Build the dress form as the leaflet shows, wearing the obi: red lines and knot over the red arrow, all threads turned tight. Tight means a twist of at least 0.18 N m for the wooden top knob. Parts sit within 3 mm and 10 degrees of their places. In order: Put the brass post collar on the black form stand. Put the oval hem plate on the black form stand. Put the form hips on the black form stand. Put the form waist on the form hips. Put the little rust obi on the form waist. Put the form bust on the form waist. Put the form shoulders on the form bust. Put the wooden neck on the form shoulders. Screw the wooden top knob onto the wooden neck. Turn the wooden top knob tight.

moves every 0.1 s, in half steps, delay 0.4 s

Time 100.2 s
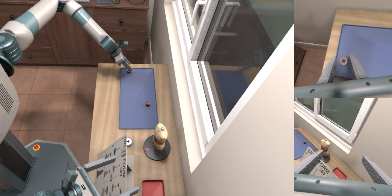C554 R497697312576543549560483422128e410735240 L495788514548586516532500405041e397682532

hold
hold
L498498499500500500460
hold
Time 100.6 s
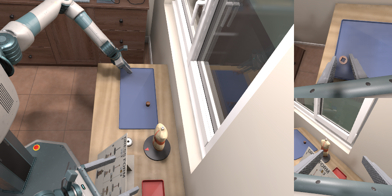C554 R497697312576543549560483422128e410735240 L495792513549586516532500405041e399683532

hold
hold
L499492497
L499470497
L502442490500502500500
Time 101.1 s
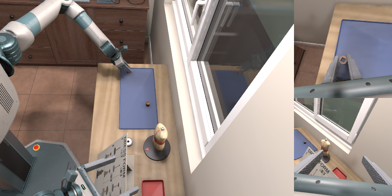C554 R497697312576543549560483422128e410735240 L495792514549586516532500405026e399683532

L509418467500506500500
L518406436500512500500
L530410406500518500500
L537422385500524500500
L539432373500526500500
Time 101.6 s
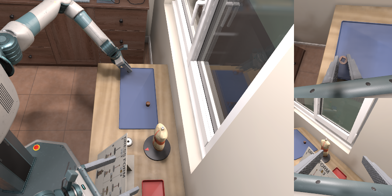C554 R497697312576543549560483422128e410735240 L495787513549586516532500405026e397682532

L541434370500526500500e569484474
L541436370500526500500e576480468
L542436368500528500500e579478466
L542436368500528500500e580472459
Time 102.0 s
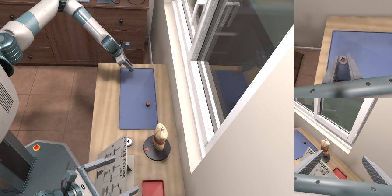C554 R497697311576543549560483422128e410735240 L500773499550586511522500402026e401680531

L542436368500528500500
L541436370500526500500
L541436370500526500500
L539436369500526500500
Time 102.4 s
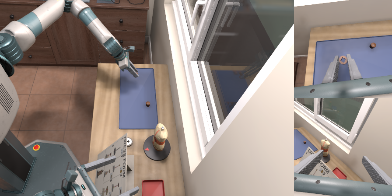C554 R497697312576543549560483422128e410735240 L507763478551586503507500400026e413676526

L539436369498526499500e579466440
L539434369498528499500e579462433
L539436369498528499500e580464427
L539436369500528500500e577462424
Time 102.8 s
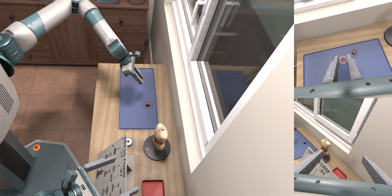C554 R497697311576543549560483422128e410735240 L515754457551586496492500400026e426672519

L539436369501526498500
L539436369501526498500
L539438369498526499500
L540444367498526499500e567472406
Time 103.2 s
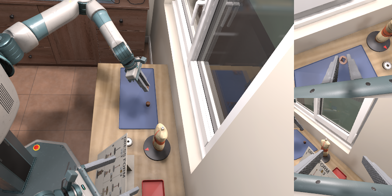C554 R497697311576543549560483422128e410735240 L522744436550586488477500403026e438666508

L540450367498526499500
L539458363499528497500
L540466361499528497500
L541478359500528500500
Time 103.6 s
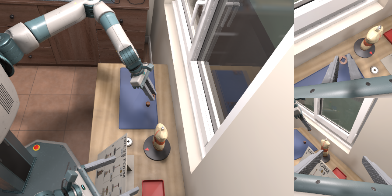C554 R497697311576543549560483422128e410735240 L529734415548586481463500407026e449661495

L541486363500526500500e555502382
L534492380500522500500
L528494406499518497500
L515496441
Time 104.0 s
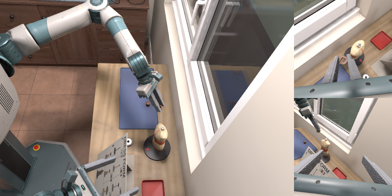C554 R497697311576543549560483422128e410735240 L537727391544586473448500415026e459659479

hold
hold
hold
hold
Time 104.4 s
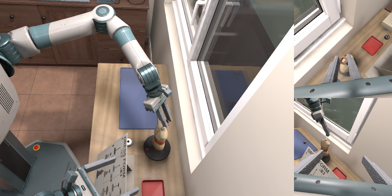C554 R497697311576543549560483422128e410735240 L543727374540586469439500421026e466659464

hold
hold
hold
L498498506
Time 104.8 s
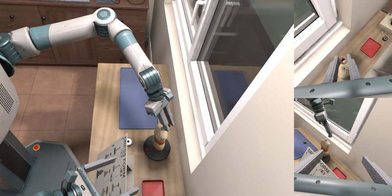C554 R497697311576543549560483422128e410735240 L543727372541586468438500421026e466660463

hold
hold
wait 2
L487504512
L476510521
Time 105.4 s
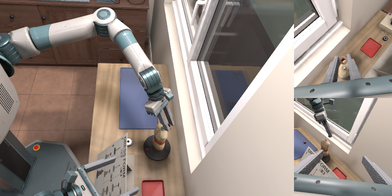C554 R497697311576543549560483422128e410735240 L543727373541586468438500421026e466660464

L470512525500502500500
L471512523
L479516515
L488522508
L494526504
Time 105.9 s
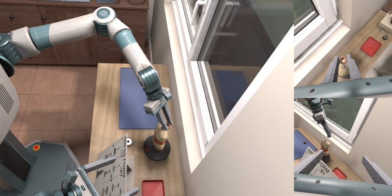C554 R497697311576543549560483422128e410735240 L541728375541585468438500421026e465660467

L497528501
L497530501
L497530501
L497528501
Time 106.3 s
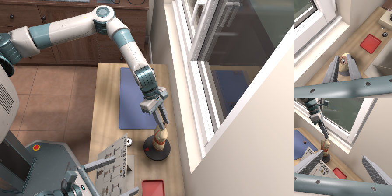C554 R497697311576543549560483422128e410735240 L538732377540586468438500422026e464662469

L497524501
L497516501
hold
hold
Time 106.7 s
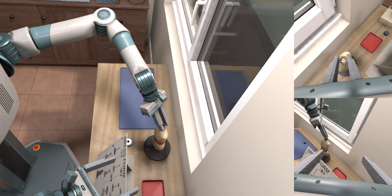C554 R497697311576543549560483422128e410735240 L538737377540586468438500422026e465664469

L497502501500500500517
hold
hold
hold
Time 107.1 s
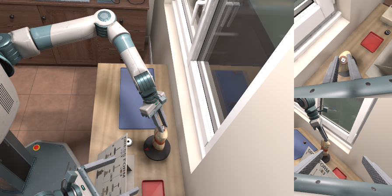C554 R497697311576543549560483422128e410735240 L538738377540586468438500422026e465666469

hold
hold
hold
L487474512
L477454525502498501500e486468523
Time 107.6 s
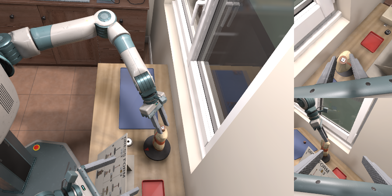C554 R497697311576543549560483422128e410735240 L538739377540586468438500422043e465666469

L468450547503488503500
L466468566505474509500
L473500575508464512500
L484526580507456514500
L489544580509454515500
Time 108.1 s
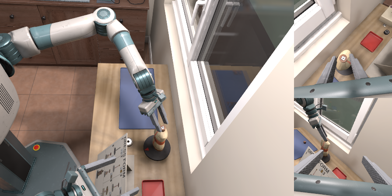C554 R497697311576543549560483422128e410735240 L536734380541586469439500421043e463662472

L491552579508452516500
L490552578507452516500
L490552578504452517500e501512503
L490552578504452517500
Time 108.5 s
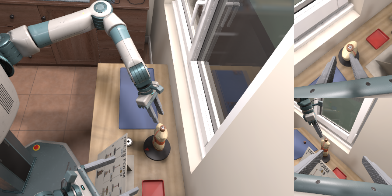C554 R497697311576543549560483422128e410735240 L532737394540590483461500408043e461660476

L489552578504452517497
L488552575502452516500
L488554575502452516500
L489552573499452517500
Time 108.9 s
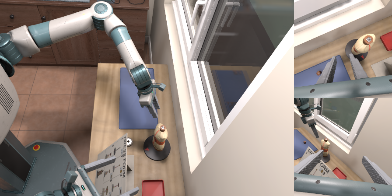C554 R497697311576543549560483422128e410735240 L531745404535594493483499401043e461662477

L487552573499452517500
L487552573498452516500
L485552572496454516500
L487552573496454516500
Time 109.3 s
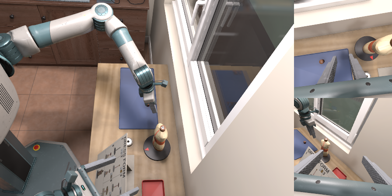C554 R497697311576543549560483422128e410735240 L529754416526596502510500401040e460666479

L488550571494454515500
L489550569493452517500
L487550568491452516500e492534514
L488550566492452514500e492532514
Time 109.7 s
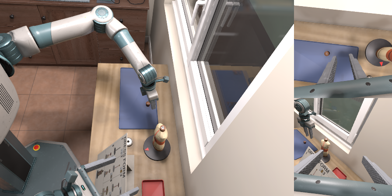C554 R497697311576543549560483422128e410735240 L528762428516599506536500407040e459671482

L488550566491454511500e491530516
L489542558492460510500e492528514
L492534546492468508500e494524510
L495520528494480504500e495518507
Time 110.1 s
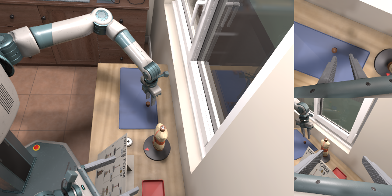C554 R497697311576543549560483422128e410735240 L526771439506600504559500420040e457676485

Le499516502
hold
hold
hold
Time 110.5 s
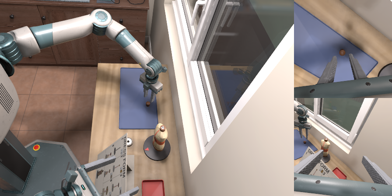C554 R497697311576543549560483422128e410735240 L524778447500600500574500433040e456679488

hold
hold
hold
L499498497
